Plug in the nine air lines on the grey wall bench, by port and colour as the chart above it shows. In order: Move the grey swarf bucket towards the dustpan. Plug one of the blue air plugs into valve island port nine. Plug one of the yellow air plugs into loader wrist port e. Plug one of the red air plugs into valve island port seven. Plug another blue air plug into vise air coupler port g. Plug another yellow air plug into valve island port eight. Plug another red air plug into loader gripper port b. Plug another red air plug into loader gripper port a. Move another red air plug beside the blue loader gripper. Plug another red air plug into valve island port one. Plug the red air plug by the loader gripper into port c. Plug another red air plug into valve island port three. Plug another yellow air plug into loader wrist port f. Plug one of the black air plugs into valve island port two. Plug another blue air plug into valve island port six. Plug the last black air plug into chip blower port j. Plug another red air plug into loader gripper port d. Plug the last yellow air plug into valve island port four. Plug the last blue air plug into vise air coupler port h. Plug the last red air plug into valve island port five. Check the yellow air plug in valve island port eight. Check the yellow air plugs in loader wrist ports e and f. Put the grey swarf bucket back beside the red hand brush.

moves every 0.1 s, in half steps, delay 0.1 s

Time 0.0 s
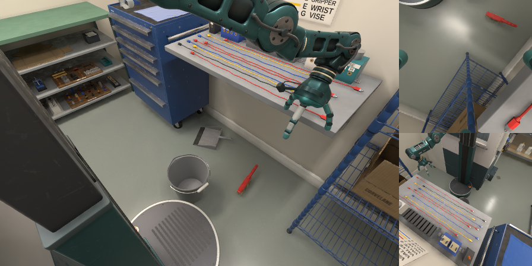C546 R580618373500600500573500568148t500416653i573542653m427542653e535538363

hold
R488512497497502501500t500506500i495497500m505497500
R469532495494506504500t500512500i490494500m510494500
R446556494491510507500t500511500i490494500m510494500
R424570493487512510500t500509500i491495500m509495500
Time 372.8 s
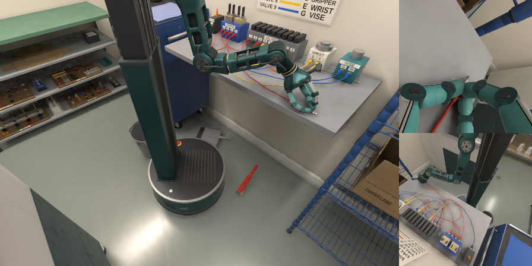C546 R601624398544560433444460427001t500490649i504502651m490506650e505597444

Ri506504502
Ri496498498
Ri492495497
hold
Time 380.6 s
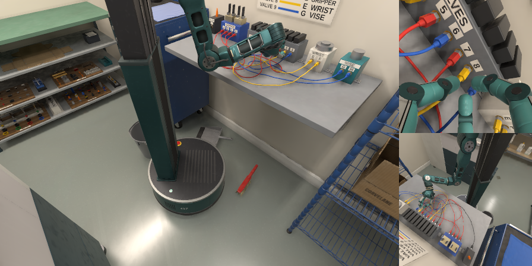C546 R595611492566547559575456451017t500483653i515509653m486508653e507596449

R507508505t500499500i501501500m499501500
R510514511
R513518514
R512520512
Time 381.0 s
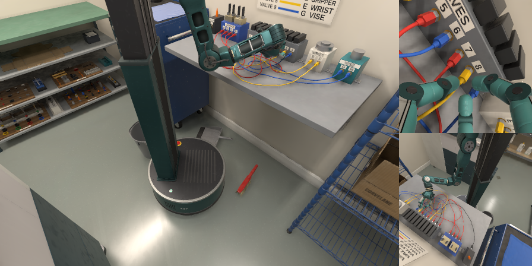C546 R596613494566547559575456451019t500482653i516509653m485509653e508596450

R509520508
R507520505
R505512504
hold
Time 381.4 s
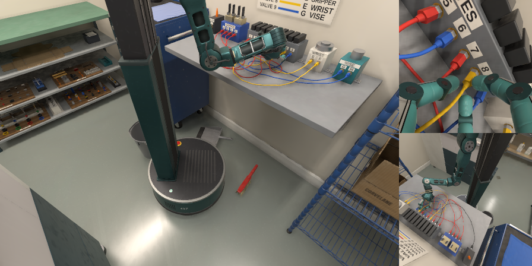C546 R598617495566547558575456451019t500482653i516509653m485509653e509596450

R502502501
Rm499501500
Rt500503500i497498500m502499500
Rt500506500i495497500m504497500
hold
Rt500506500i495497500m505497500
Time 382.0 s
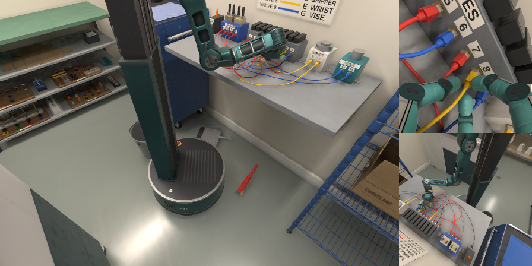C546 R598617495566547558575456451015t500485653i514508653m486508653e509596450

Rt500506500i500500499m505497500
Rt500506500m505497500
Rt500506499m505497499
Rt500502499m506497499
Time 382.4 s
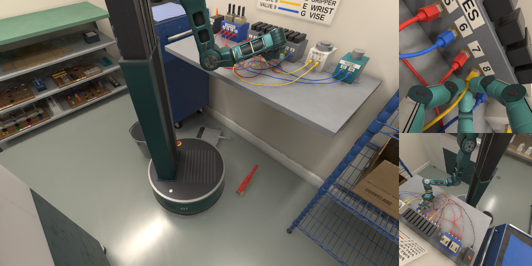C546 R598617495566547558575456450006t500491654i512507652m491505653e509596450

Rm506496499
Rt500504498m503498498
Rt500509496i493496497m509495494
R506498507t500510495i492495496m510494493
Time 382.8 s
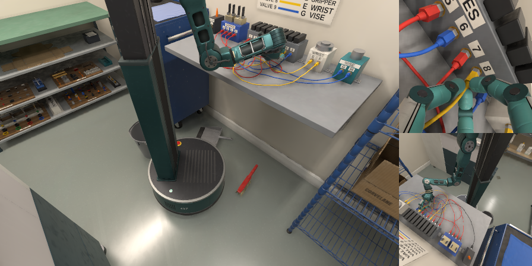C546 R598617495566547558575456450005t500490654i513507652m492504654e509596450

R510496511t500509496i494497497m509495495
R516496513
R520496515
hold
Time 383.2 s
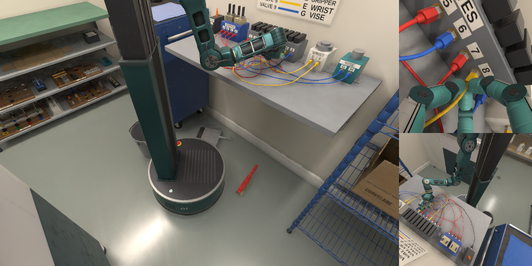C546 R598616496566548558575456451004t500491653i511506651m492505653e510596450

Rt500510496i495497498m510494494
R511500509t500510495i494496497m511494493
R508502506t500511494i493496496m512493492
R504502502t500512494i492495495m513492492
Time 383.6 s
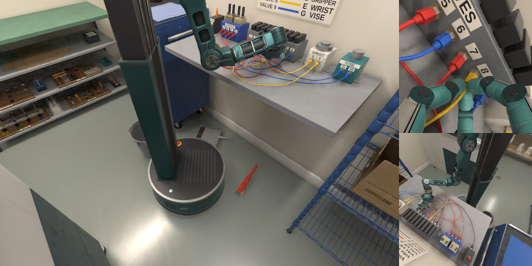C546 R598616496566548558575457451003t500491653i510506651m492505653e510596450

R500502500t500513494i490494495m514492492
Rt500508496i496498498m509495495
R502502501
R502502501
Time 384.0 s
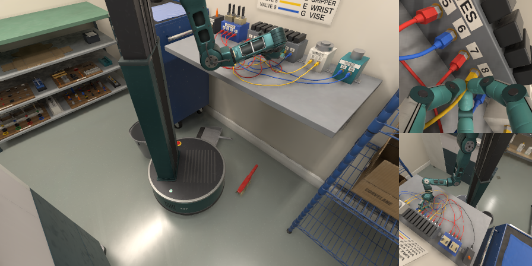C546 R598616496566547559575456450004t500491653i511506651m492505653e509596450

hold
R502502501
R501502498t500505498i497499499m505497497
Rt500497498i501501500m499501498
R499500497t500493499i503502501m494503499
R495496496t500492499i504502501m493504499
R487480490497500501500t500493500m493504501
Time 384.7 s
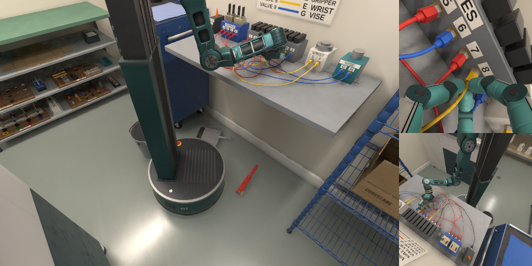C546 R598616495566547558575456451009t500487652i512507652m490506651e509596450

R481466483496500505500m494504501
R479454469491506511500t500499500
R482450455487512516500m500500501
R513464429490514509500t500501500
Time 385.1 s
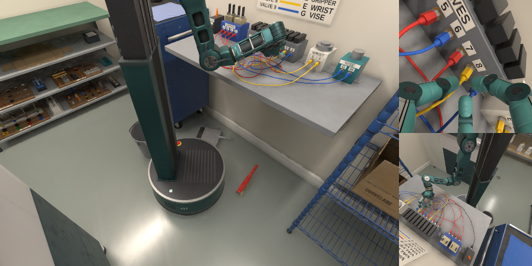C546 R595611492565551556576457451019t500482652i515508652m484509652e509596450

R553480408497512497500m502499500
R586494402501504492500
R602496411504496491500
R609500425507488494500
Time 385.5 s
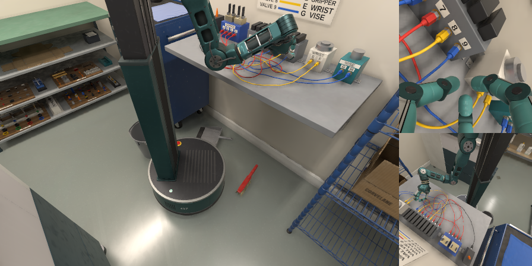C546 R603606475568554549573456447018t500483652i515508652m485509653e517594445

R603506438509486495500
R571524461508490497500
R534540482503496497500
R509532495501500498500
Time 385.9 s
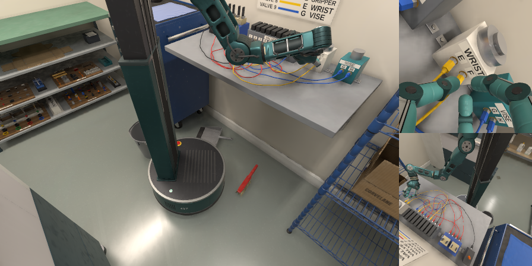C546 R624609462565548559576457451017t500483652i515508652m485509653e536583436

R500512500
hold
hold
R506512507t500499501i501501500m499501500
